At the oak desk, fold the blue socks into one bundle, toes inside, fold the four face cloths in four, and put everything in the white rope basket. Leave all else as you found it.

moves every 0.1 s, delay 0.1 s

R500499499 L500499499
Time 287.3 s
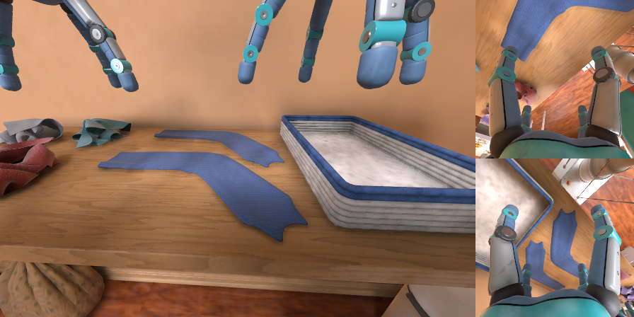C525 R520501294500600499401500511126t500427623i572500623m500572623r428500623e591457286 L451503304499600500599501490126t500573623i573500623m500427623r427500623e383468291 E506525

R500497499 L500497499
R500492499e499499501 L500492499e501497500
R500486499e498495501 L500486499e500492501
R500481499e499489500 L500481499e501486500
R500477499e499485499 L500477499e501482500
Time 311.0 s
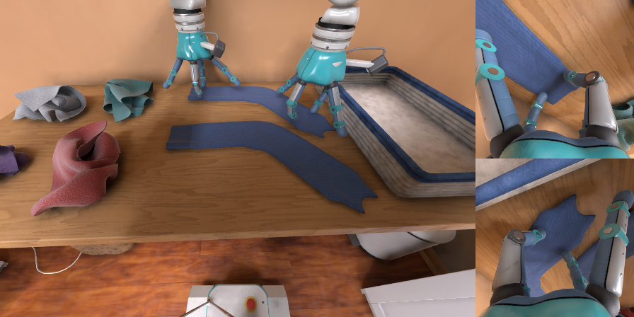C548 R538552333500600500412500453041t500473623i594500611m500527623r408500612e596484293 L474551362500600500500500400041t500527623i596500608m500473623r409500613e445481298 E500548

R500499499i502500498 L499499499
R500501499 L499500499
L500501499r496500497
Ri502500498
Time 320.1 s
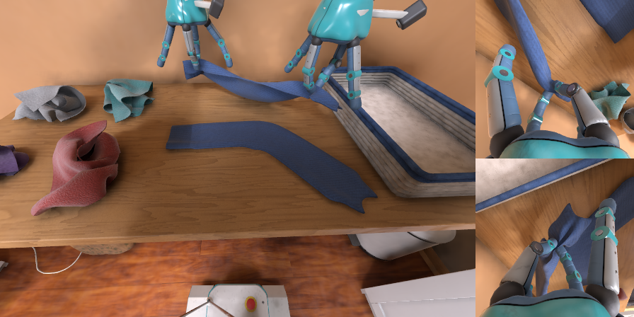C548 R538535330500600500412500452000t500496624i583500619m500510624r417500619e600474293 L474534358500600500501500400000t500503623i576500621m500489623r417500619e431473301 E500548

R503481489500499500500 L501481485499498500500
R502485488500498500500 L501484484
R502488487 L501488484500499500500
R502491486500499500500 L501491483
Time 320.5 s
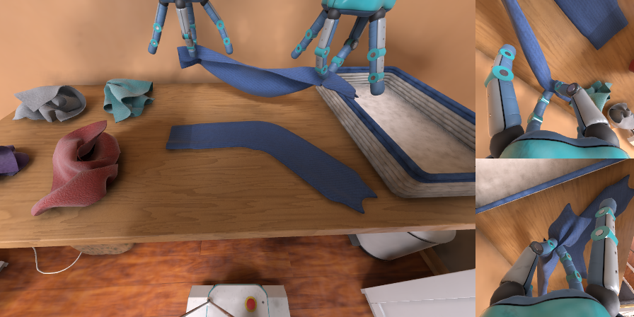C548 R539527326500600500413500450000t500496624i583500619m500510624r417500619e603470292 L475526352500600500503500400000t500503623i576500621m500489623r417500619e424469301 E500548

R503493484 L502493481500499500500
R503494482500499500500 L502494479
R503494480 L502494477500499499500
R503495478499499500500 L502494476500499499500
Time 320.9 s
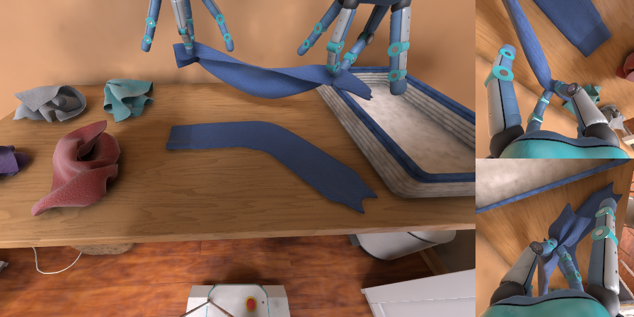C548 R540524319500600500414500449000t500496624i583500619m500510624r417500619e607469291 L476523345500600500505500400000t500503623i576500621m500489623r417500619e419468301 E500548

R503496479499498500500 L502495477500499500500
R503497481 L502497479499499500500
R502498485 L501498483499499500500e493504498
R502498489 L500499487e496504499
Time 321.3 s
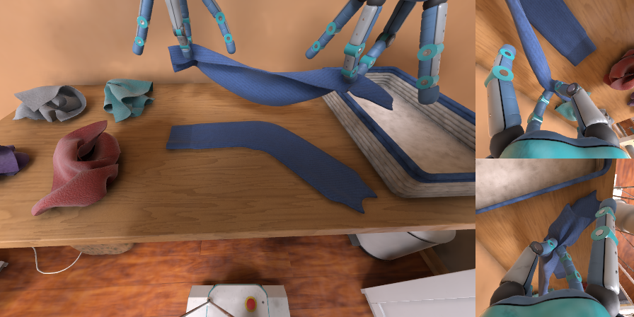C548 R541523311500600500415500447000t500496624i583500619m500510624r417500619e610468289 L477522335500600500506500400000t500503623i576500621m500489623r417500619e414467300 E500548

R501498493 L500499492e497502499
R500499497
hold
hold
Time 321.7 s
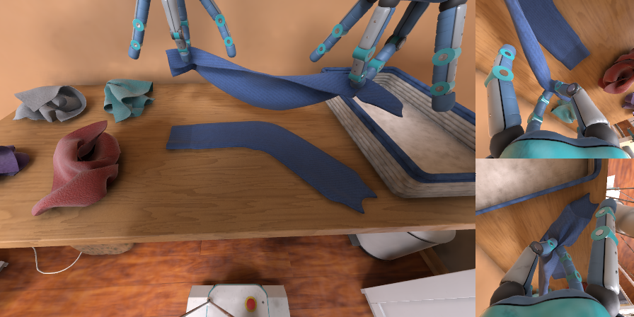C548 R542523308500600500415500447000t500496624i583500619m500510624r417500619e611468288 L477522332500600500507500400000t500503623i576500621m500489623r417500619e412468300 E500548

hold
hold
hold
hold
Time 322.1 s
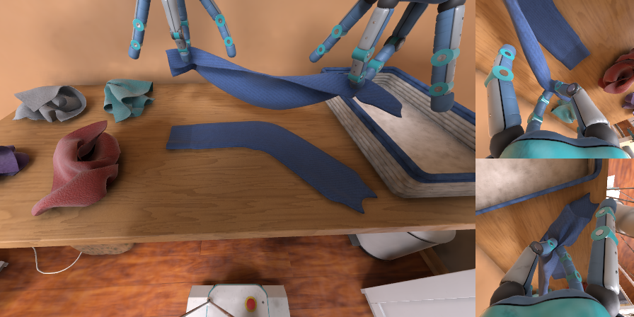C548 R542523308500600499415500447000t500496624i583500619m500510624r417500619e611468288 L477522332500600500507500400000t500503623i576500621m500489623r417500619e412468300 E500548

R500501499 L500501499
R500504499 L500505499
R500508498 L500508499
R500510498 L500510498
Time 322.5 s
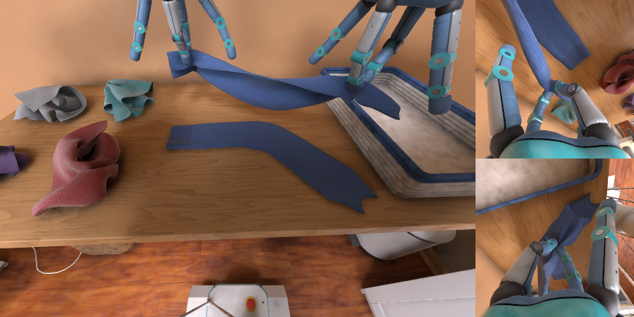C548 R542524308500600499415499447000t500496624i583500619m500510624r417500619e611469288 L477523332500600500507500400000t500503623i576500621m500489623r417500619e413469300 E500548

R500512497 L499512497
R500513497 L499513497
R500513496501500500500 L499513496
R500512495 L499513496
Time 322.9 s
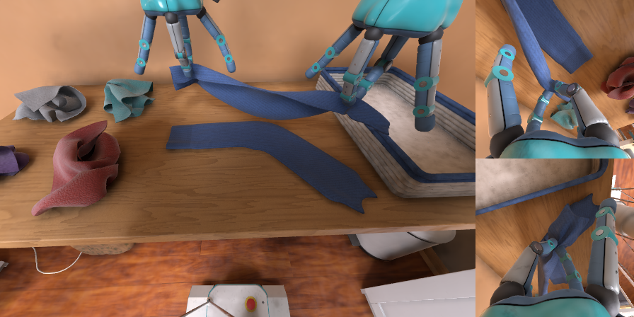C548 R542529307500600499415500447000t500496624i583500619m500510624r417500619e611472288 L477529331500600500507500400000t500503623i576500621m500489623r417500619e412472299 E500548

R500512495 L499512495
R500511495 L499511494
R500510494 L498510494
R499510493 L498510494
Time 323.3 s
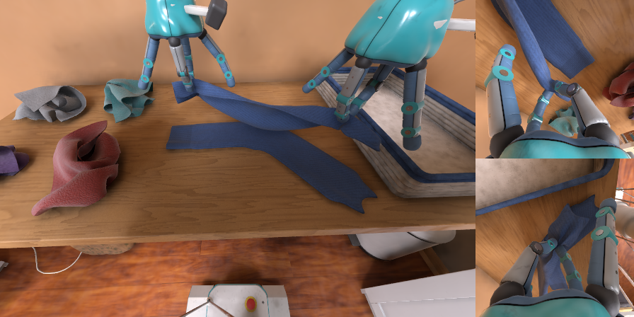C548 R542535306500600500415500448000t500496624i583500619m500510624r417500619e611475287 L476535329500600500506500400000t500503623i576500621m500489623r417500619e411475299 E500548

R499509492 L498509493
R498508491 L497508491
R497508489 L496507489
R495507487 L495507487
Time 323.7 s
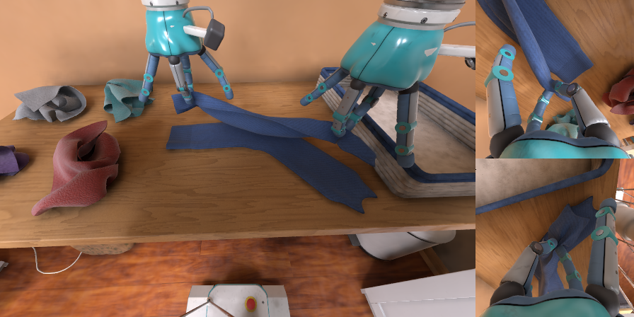C548 R541540302500600500415500447000t500496624i583500619m500510624r417500619e611478286 L475539327500600500507500400000t500503623i576500621m500489623r417500619e410478298 E500548

R495507487 L495507486
R495507487 L496507487
R496508488 L496508489
R497509490 L497508491
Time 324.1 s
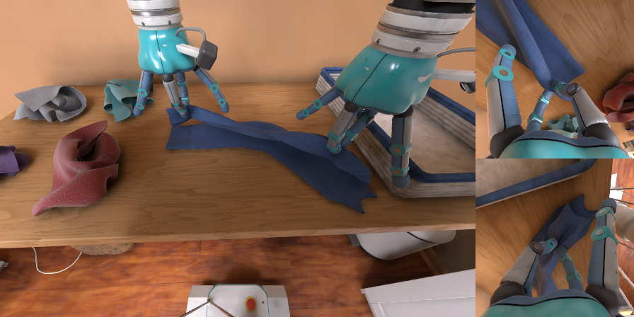C548 R539544297500600500415500447000t500496624i583500619m500510624r417500619e610481286 L473543321500600500506500400000t500503623i576500621m500489623r417500619e406480296 E500548

R498510493 L498509492
R498511494 L498511494
R498511495 L498511495
R499509496 L499509496
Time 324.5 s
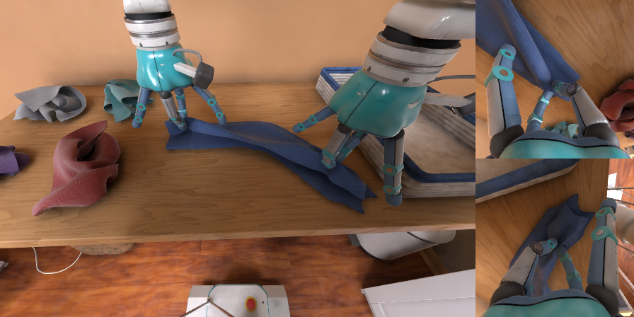C548 R538548294500600500415500447000t500496624i583500619m500510624r417500619e609485286 L472548318500600500507500400000t500503623i576500621m500489623r417500619e405482295 E500548

R500507498 L500507497
R500506498 L500505498
hold
hold
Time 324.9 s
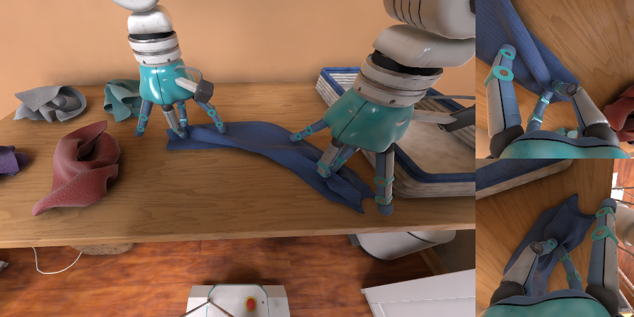C548 R538552293500600500415500447000t500496624i583500619m500510624r417500619e609488285 L472552317500600500506500400000t500503623i576500621m500489623r417500619e405484295 E500548

hold
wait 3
L500499499
hold
hold
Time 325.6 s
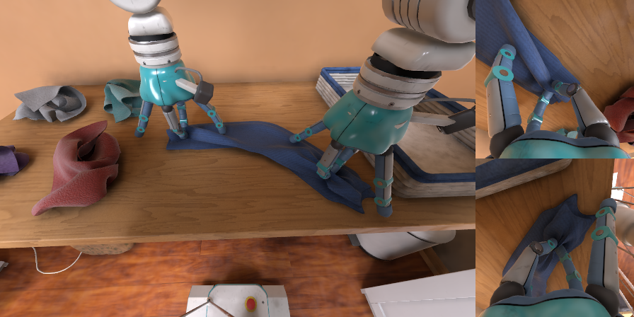C548 R537553293500600500415500447000t500496624i583500619m500510624r417500619e609488285 L472552317500600500506500400000t500503623i576500621m500489623r417500619e405485295 E500548

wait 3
Rt500533469i503500498m500457453r497500498 Lt500468469i501500500m500543454r498500498
Rt500516485i506500496m500472476r494500496 Lt500483484i507500497m500529475r494500496
Rt500491497i506500495m500501495r489500492 Lt500507496i515500491m500500495r493500495
Rt500464500i510500492m500536500r491500493 Lt500528500i515500491m500478500r488500491
Rt500456500m500543500 Lt500529500i513500491m500473501r491500493
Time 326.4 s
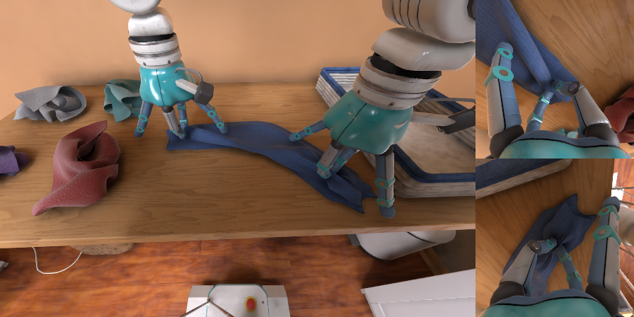C548 R538553293500600500415500447001t500494623i586500617m500509622r413500616e609488285 L472552317500600500506500400002t500505622i581500619m500491622r414500617e405485295 E500548

Rt500462500i508500493r496500496 Lt500527502i509500494m500474503
Rt500484499i506500495m500518499r496500496 Lt500511500i506500495m500488501
Rm500504499 Lt500503500i503500497r497500497
Rt500502500i505500496m500499500 Lt500499500
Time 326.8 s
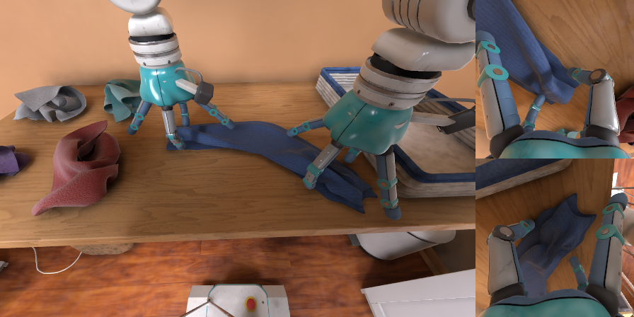C548 R538553293500600500415500447083t500451623i591500613m500548623r406500610e609488285 L472552317500600500506500400056t500535623i595500609m500466623r406500611e405485295 E500548

Ri506500495 Li502500498m500501500
Ri503500497 Lr497500497
Ri502500498
R500499500i501500499 L500499499
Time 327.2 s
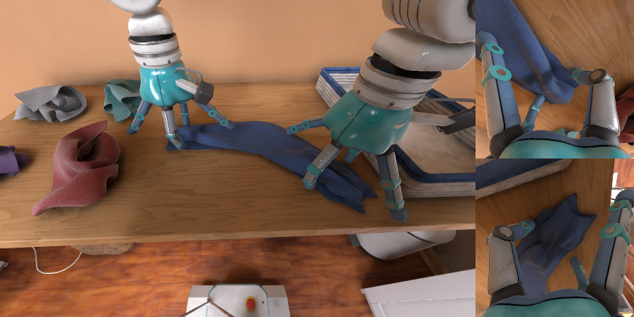C548 R538553293500600500415500447081t500453623i595500609m500547623r404500608e609488285 L472552317500600500506500400055t500534623i594500611m500466623r406500611e405485295 E500548

Ri503500497
R500500499
L500499499
hold
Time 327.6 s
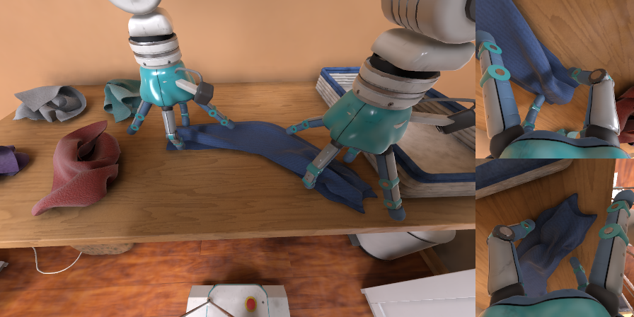C548 R538553293500600500415500447081t500453623i594500610m500547623r404500608e609488285 L472552317500600500506500400055t500534623i595500610m500466623r406500610e405485295 E500548

hold
hold
L500499499
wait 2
L500499500
hold
L500499499
hold
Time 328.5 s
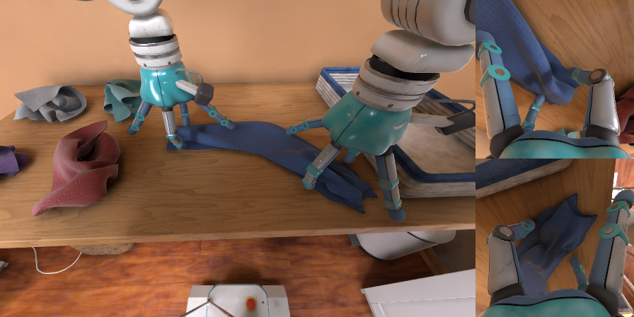C548 R538553293500600500415500447081t500453623i594500610m500547623r404500608e609488285 L472552317500600500506500400055t500534623i595500610m500466623r406500610e405485295 E500548

R500499499
hold
hold
hold
R500500499
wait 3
R500496499 L499493499
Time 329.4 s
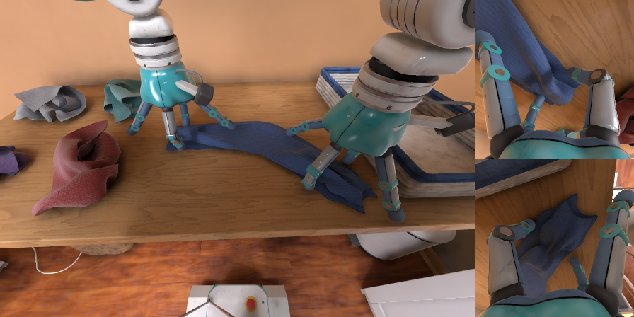C548 R538553293500600500415500447081t500453623i594500610m500547623r404500608e609488285 L472552317500600500506500400055t500534623i595500610m500466623r406500610e405485295 E500548

R501494498 L499486499
R501492498 L498480498
R501492498 L496475498500499500500
R502494498 L494470498500497500500
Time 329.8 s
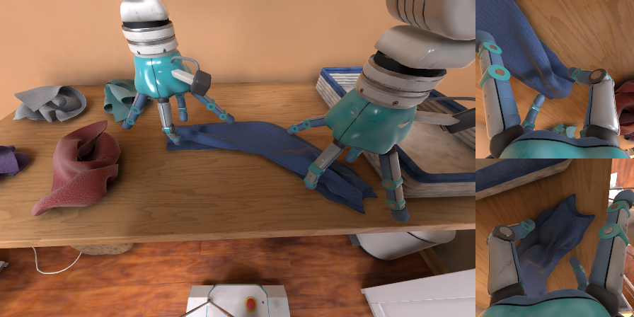C548 R538552293500600500415500447081t500453623i594500610m500547623r404500608e609487285 L471548317500600500506500400055t500534623i595500610m500466623r406500610e404482295 E500548

R502496497500499500500 L493468497500495500500
R502497497 L492467495500494500500
R501497497500499500500 L490467494500493500500
R501498497 L488468494500493500500
